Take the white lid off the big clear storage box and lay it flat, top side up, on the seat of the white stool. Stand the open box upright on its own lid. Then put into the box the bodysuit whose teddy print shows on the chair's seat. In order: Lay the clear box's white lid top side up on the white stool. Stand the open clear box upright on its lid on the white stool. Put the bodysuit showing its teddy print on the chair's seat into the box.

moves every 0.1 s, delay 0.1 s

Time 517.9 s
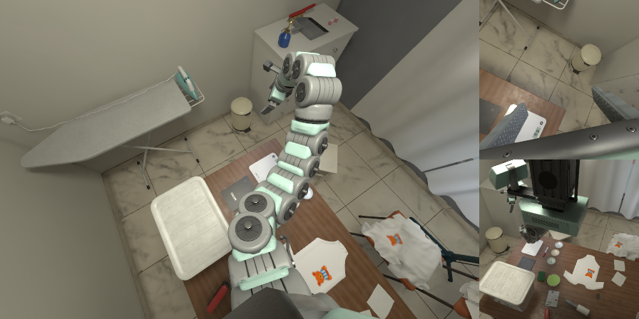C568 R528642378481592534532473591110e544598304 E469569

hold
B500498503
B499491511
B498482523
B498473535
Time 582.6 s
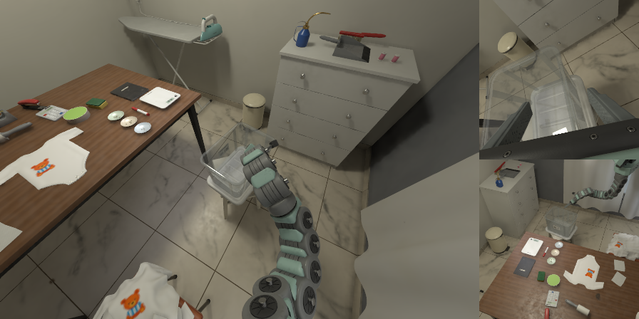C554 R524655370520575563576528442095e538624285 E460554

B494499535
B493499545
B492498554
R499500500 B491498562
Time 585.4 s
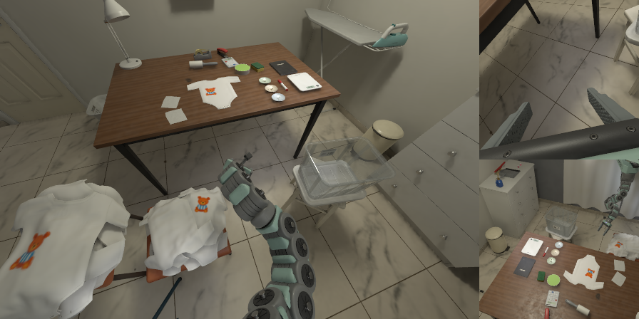C554 R497671363512575565590519460095e528632281 E460554

R455528475499489496500
R456525474499490496500
R456524473500490496500
R456523470501489496500
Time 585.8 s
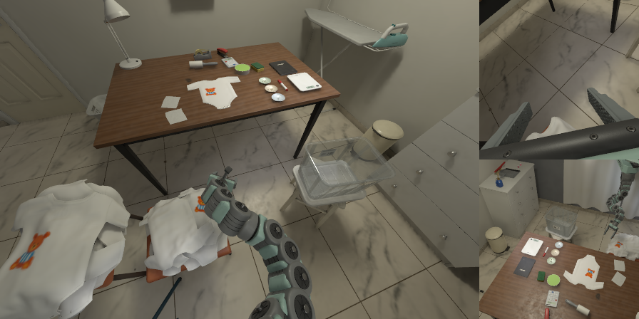C554 R478682352507574567596513475095e519638276 E460554

R457522467501489496500
R458520465501488495500
R460520464501488495500
R464518466502489495500
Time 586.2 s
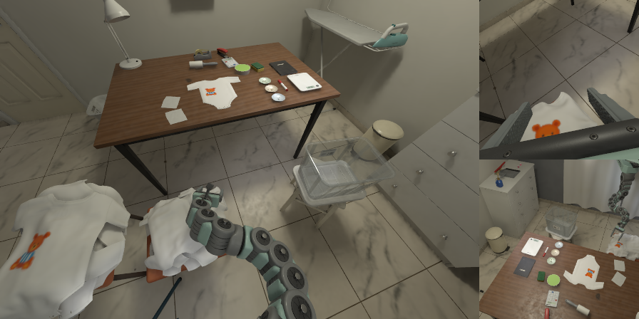C554 R460691338501573569599507491095e511643270 E460554

R470517470502490495500e485511487
R479514478501493496500e490510489
R487510486500495498500
R493505494
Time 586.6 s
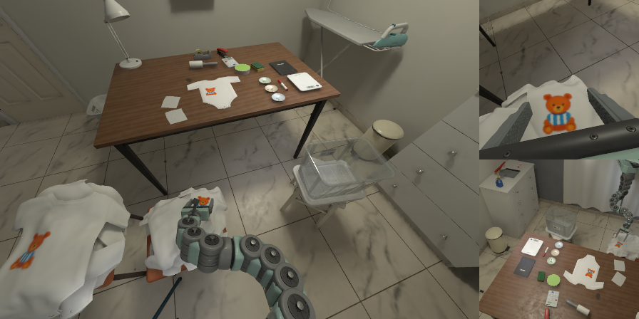C554 R449698327497571570600500504095e505647265 E460554

R498501498500499500500
hold
R500500500
hold
R500502502
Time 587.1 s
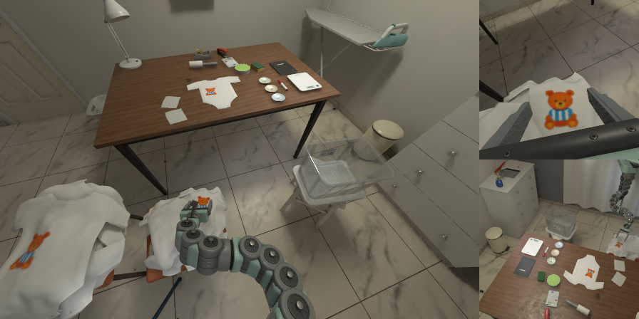C554 R448698326496571570600500505095e504648264 E460554

R500505504
R500510509
R499516514
R500520517
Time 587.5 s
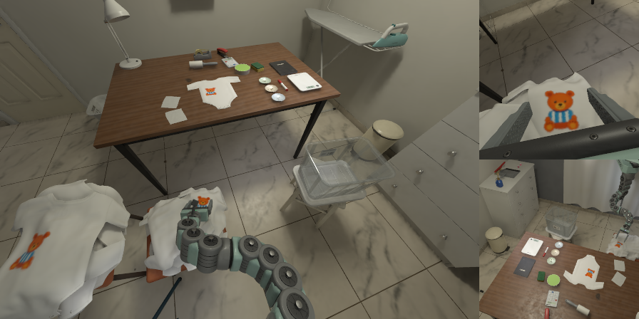C554 R447701328496571570600500505095e504648265 E460554

R499522518
R499522515
R500520511
R501517507
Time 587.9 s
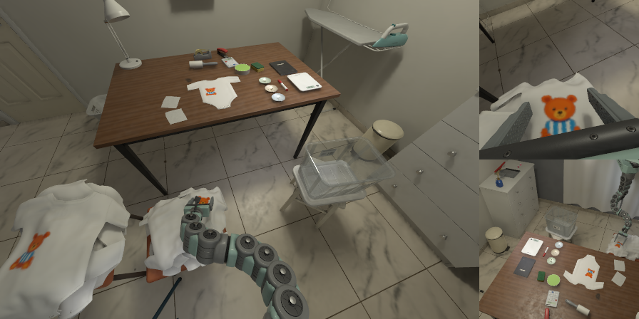C554 R447710335496571570600500505095e502652266 E460554

R501515504
R499513502
R500512502
R500510501
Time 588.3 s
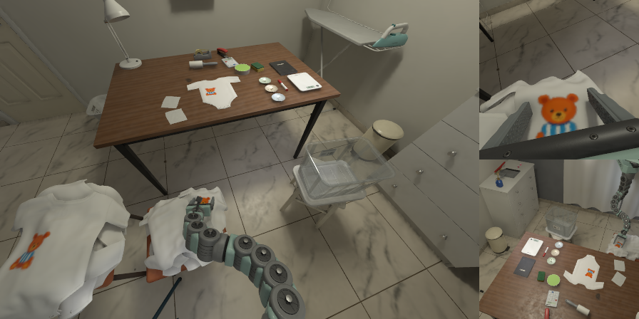C554 R447716337496571571600500505095e501655266 E460554

R500508501
R500506501
R500504501500500500490
R500503500500500499490
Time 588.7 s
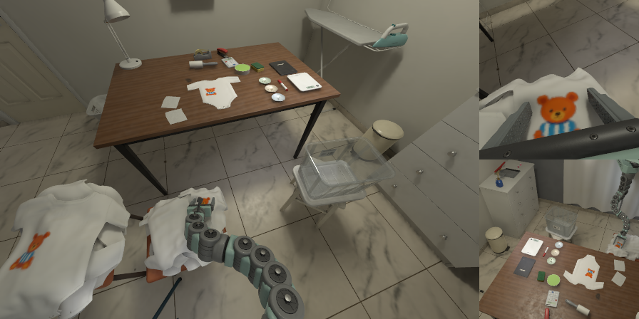C554 R447719338496571571600501505095e501656265 E460554

R500503500500500499490
hold
R502504500499501498490
R503504500499501498490
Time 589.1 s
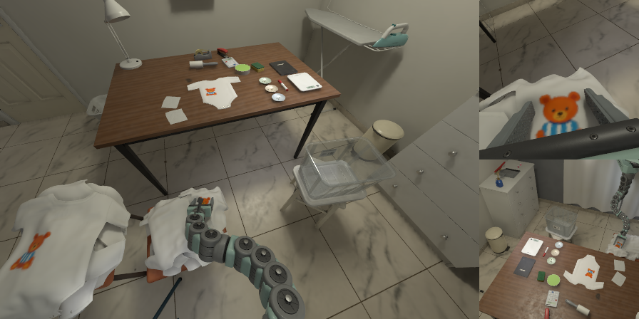C554 R447719338494570571600502506085e502657265 E460554

R503504499500500498490
R503503499500500498490
R504503499499500498490
R503503499499500498490
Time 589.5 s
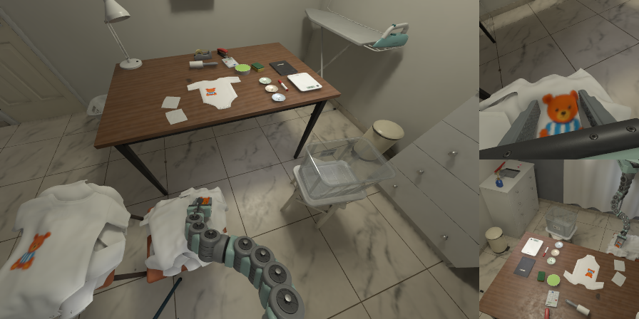C554 R446719338495570571600502506066e501657265 E460554

R504504499499501498490
R502503498499501499490
R501503499500500499490
R503503499500500499490
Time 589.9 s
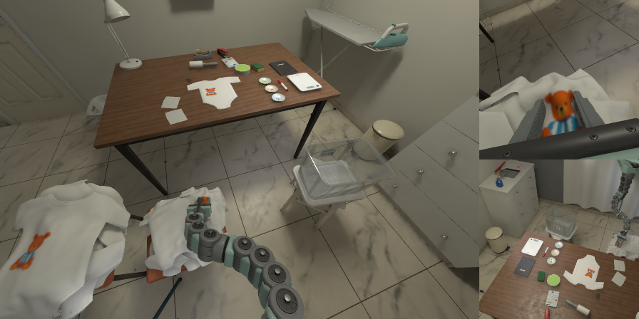C554 R447719338496570571600501505047e501657265 E460554

R502503498499500499490
R500502499499500499490
R500502499499500499490
R500502498499500499490
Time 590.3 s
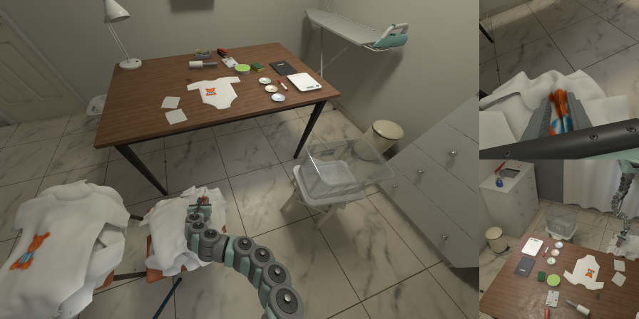C554 R447719338496570571600501505028e501657265 E460554

R500502498500500500490
R500502499500500500491
R501502499499500500493
R500501499499500500495
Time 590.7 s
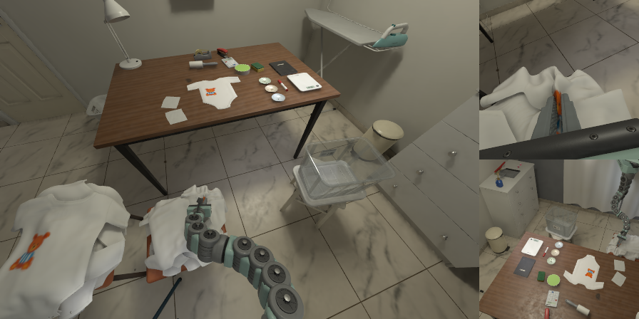C554 R447719338496570571600500505010e500657265 E460554

hold
R500502499
hold
hold
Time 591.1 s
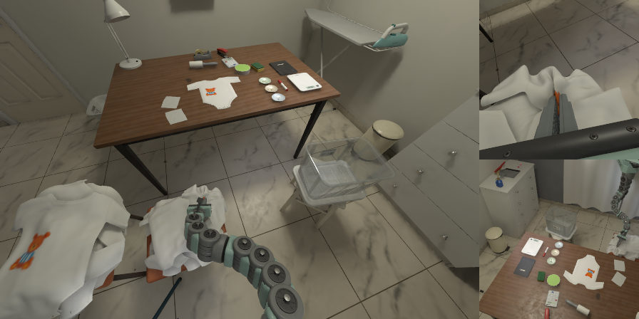C554 R447719338496570571600501505005e500657265 E460554

R500501499500499500490
hold
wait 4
R501499501
R502495502
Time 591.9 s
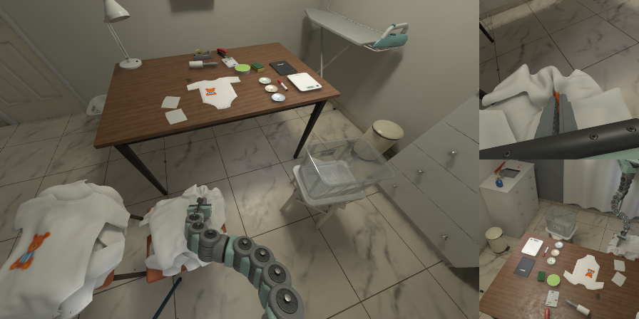C554 R447719338496570571600501505005e501657265 E460554

R503489504
R503484507
R503478509
R504472511e503490506
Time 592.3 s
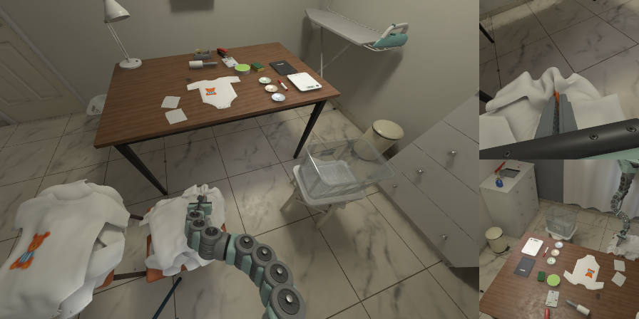C554 R448715339496571571600501506005e502654267 E460554

R505467512500501499500e502490505
R504463513e502486508
R504460513e503482510
R506458513e501485509
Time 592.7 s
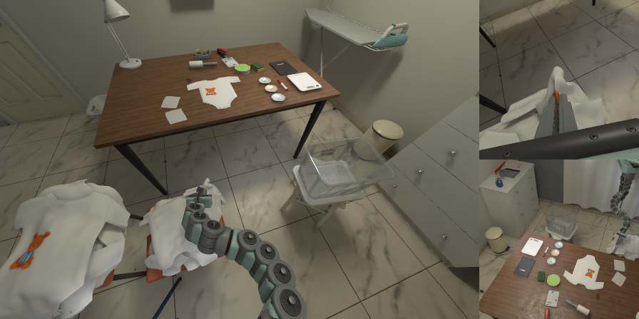C554 R449701344496571571600501505005e503649270 E460554

R504456509499500500500e499485509
R507456505498501499500
R512454501497501499500
R518455500497500499500e513470515
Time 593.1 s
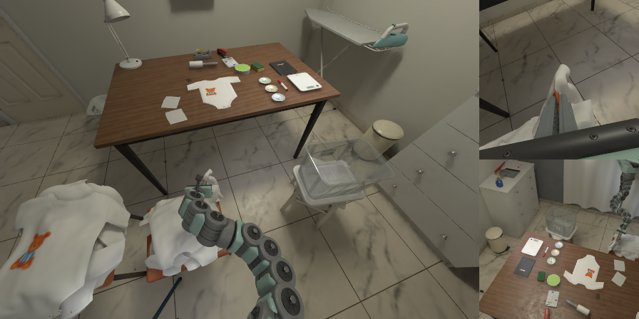C554 R452683348496572570600500505005e504641274 E460554

R524457504497498499500
R529458510498496499500e529469516
R533461518498493500500e539467517
R536465524499492500500
